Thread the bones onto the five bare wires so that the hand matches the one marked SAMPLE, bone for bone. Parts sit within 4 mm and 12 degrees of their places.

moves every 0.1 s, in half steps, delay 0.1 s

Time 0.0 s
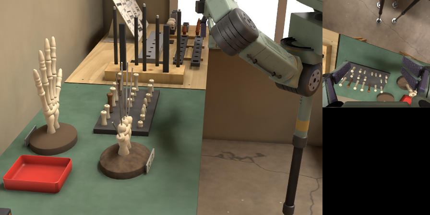C523 R541608625500600500521500402120e547577540

hold
R499500498500498500500
R496500495501494502500
R490500490502484503500
R481498482505472506500e516504478
R475496474506460508500e521508471
R467496465509450511500e532508463
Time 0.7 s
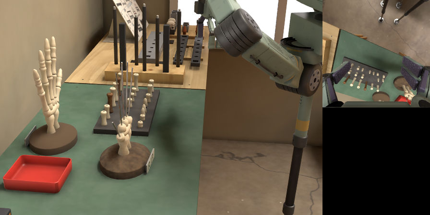C523 R538608623497600502532502405120e550577538

R464494457510440513500e539508456
R461492447513432513500e549508452
R459490438515424516500e558510447
R457486429519416518500e565512447
R457484419522408518500e575512446
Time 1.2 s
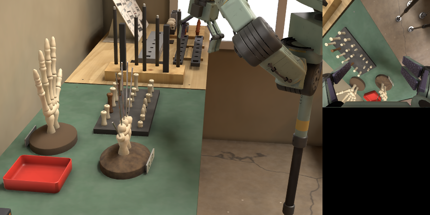C523 R530606612486599507573515434120e561580526

R461480411523406520500e582512449
R466478405526406523500e588512454
R473474397530404525500e596514458
R480470391533402525500e601514464
R489468389533402530500e605512471
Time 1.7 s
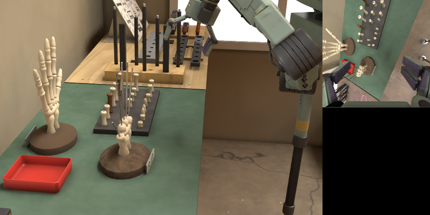C523 R519601589461592505591538517120e583584512

R498466390533408530500
R506464391535412531500
R514464395533418533500
R521464400532424534500
R527466411529432533500
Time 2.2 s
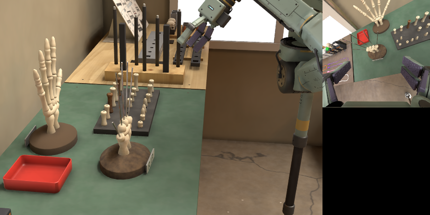C523 R518591557437577487524535591120e611587507

R530468421526440530500
R530470428523446530500e571508513
R529474439518456526500e562504515
R525480455514466522500e551504513
R521484466511474517500
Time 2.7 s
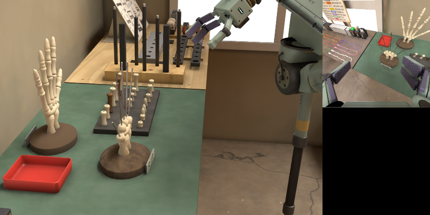C523 R525583537430564469470512595120e631590509

R514490476509482511500
R507494487505490506500
hold
R500500500
hold
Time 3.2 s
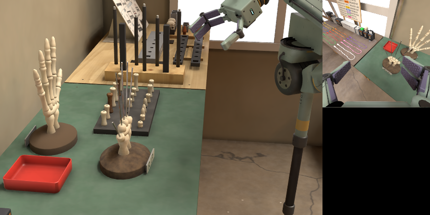C523 R529580530429559462452500588120e637591511

hold
B501500498
B504501489
B510502473
B516504457
B520505444
B523505437
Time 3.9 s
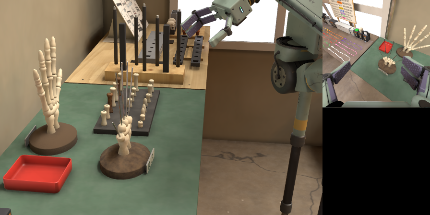C523 R521580539426559467459500591120e626591511

B524505435
B523504437
B519504446
B515503457
B509502473
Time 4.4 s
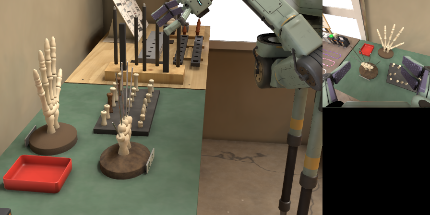C523 R499580568421559484481500598120e595591517

B504501489
hold
hold
hold
hold
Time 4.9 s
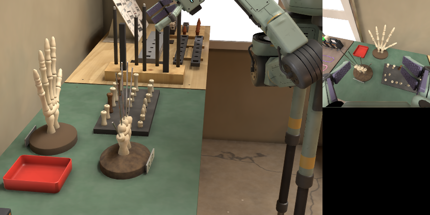C523 R495580575420559488485500599120e589591520

R485508504500500500460
R469518506500500497460
R454534516501500494460
R446546522501500492460
R439560530501500489460
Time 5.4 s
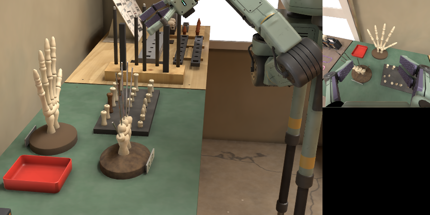C523 R489584577421561489486500599107e585590520

R437570534502500486460
R436578535502500483460
R437582534504500482460e424500516
R442586533505502481460e407532512
R446590532504502479468e410540512
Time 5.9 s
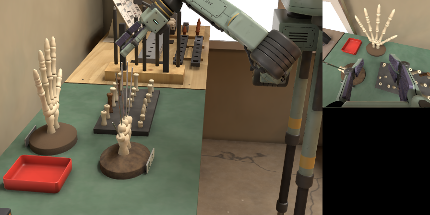C523 R474601584430570489485500599066e568587524

R451594531502500480500e424530516
R454596529501500482500
R459598525504500482500
R466598522505500483500
R477594516502502486500
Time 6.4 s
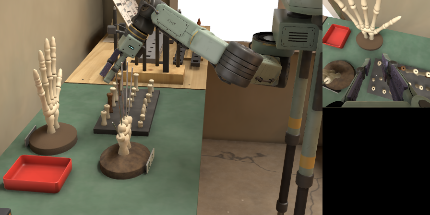C523 R459628593445583492486500599029e548595528

R483588511501502489500
R491572507502500493500
R495556504
R498528501
hold
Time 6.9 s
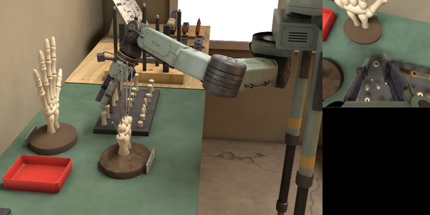C523 R455649596453588494486500599029e541604530

R502500499
hold
R500500500
hold
R500510500499500498500
R500526500500500497500
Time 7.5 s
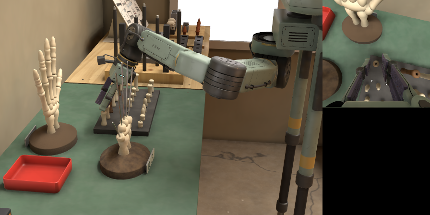C523 R455650596453588494486500599029e541604530

R499540498
R500548500
R500542500
R500524500
R500510500
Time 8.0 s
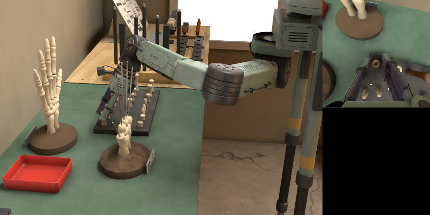C523 R455660596454589494486500599029e540609529

hold
hold
R500500500500500500480
hold
hold
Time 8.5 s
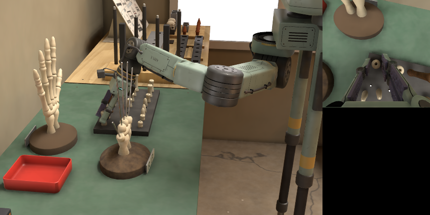C523 R455661596454588494486500599026e540609529

hold
hold
hold
R500498500
R500484500500500500494
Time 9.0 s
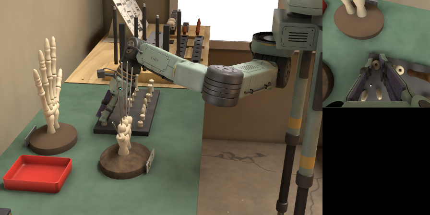C523 R455661596454588494486500599015e540609529

R499466498
R494448492502500499500
R485434481504500499500
R470424462510498497500
R462422446515496496500
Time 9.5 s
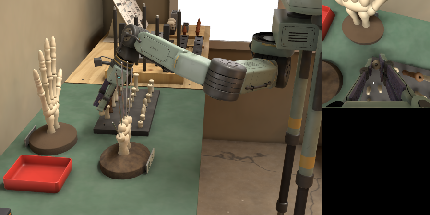C523 R453649593454589496486497599015e541605529

R459428431519496495500
R458436421519496495500
R461442414520496497500
R465448410520496497500
R473454404522496496500
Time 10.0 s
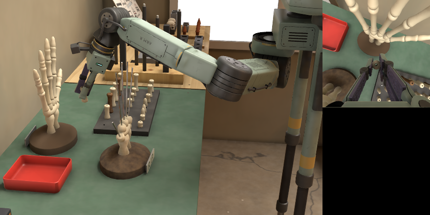C523 R442631573459590511482480596015e544604528

R481458401523496494500
R489462399522494496500
R497466396521494494500
R509470394521496494500
R519474394523496494500
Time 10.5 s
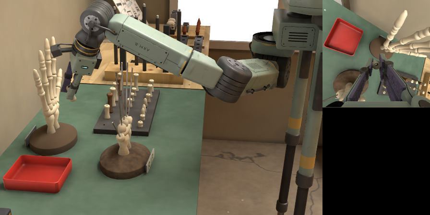C523 R439620545463588529477461589015e543605528

R530478395522494496500
R539484398521494494500
R549492403518496494500
R558498409518496494500
R564506422516496495500
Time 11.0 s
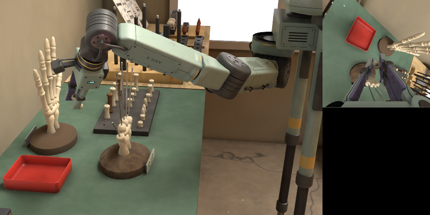C523 R449616518466583545471445579015e543603529

R565516434512498496500
R552524456506500498500
R539526475503500498500
R523518490
hold
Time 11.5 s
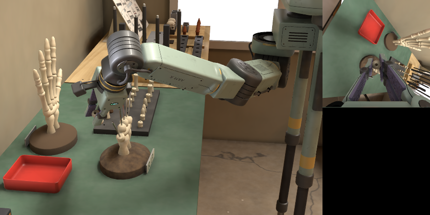C523 R463620505467580551469440574015e549605525

hold
hold
R515498503
R531494507498498501500
R532496508
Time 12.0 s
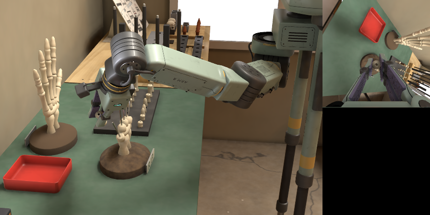C523 R465621506467580550468440574015e552606523

R521500511501500502500
R510508513
R505510509
R503510510
R501514512
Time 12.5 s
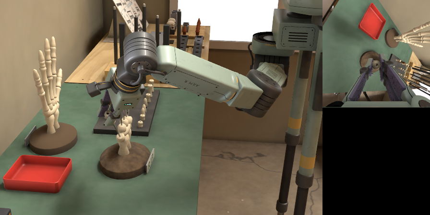C523 R469622508466580550469440574015e560610519

R504522518e514526492
R503528523e517536492
R505536532e525540490
R507542538
R508548542
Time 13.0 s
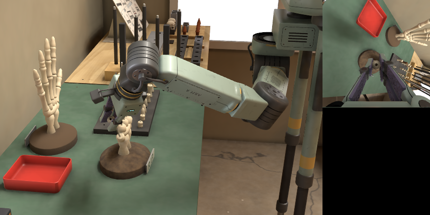C523 R470629515466580550469440574015e565618517

R508546539
R507540535
R505530526
R504520518
R502508509
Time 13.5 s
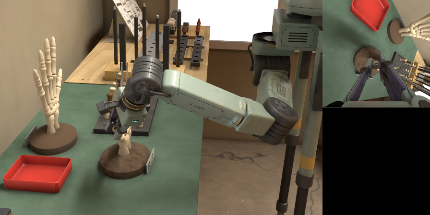C523 R472639524466580550469440574015e572627515

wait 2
R500500500
hold
R500500500500500500510
R500500500500500500508
hold
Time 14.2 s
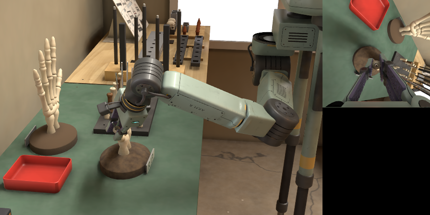C523 R472640524466580550469440574018e572628515

hold
R500498497
R499486488
R497470477
R495454461
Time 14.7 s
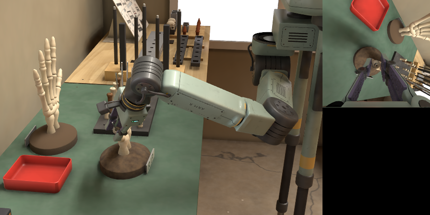C523 R472638523466580550469440574023e572627515

R489440447
R481430444
R469426448
R444440490496500501500
R420458534491500502504
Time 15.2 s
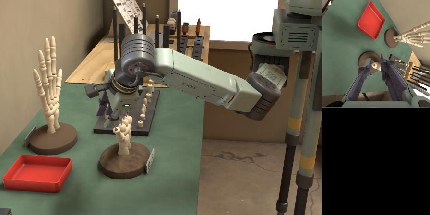C523 R467621510466579551469440573023e560613519

R412476566487498500500
R418484580486496501500
R429492588484496502500
R437496595484496502500
R448500599484496502500
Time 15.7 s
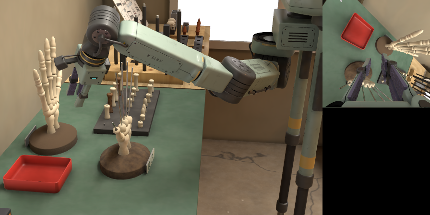C523 R446616529465584541468448580027e546605527

R455502604482498504500
R467506604484498505500
R474510609484496502500
R485512608484496502500
R495514611482498504500
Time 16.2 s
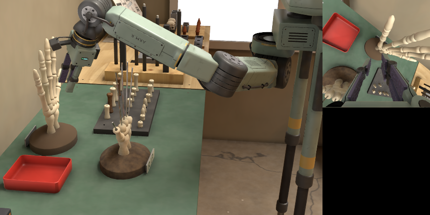C523 R436617558462589526466461586027e541602530

R505516608482498504500
R512518610484498502500e481486518
R524522608484498502500
R531526605483498501500
R539526599483496501500
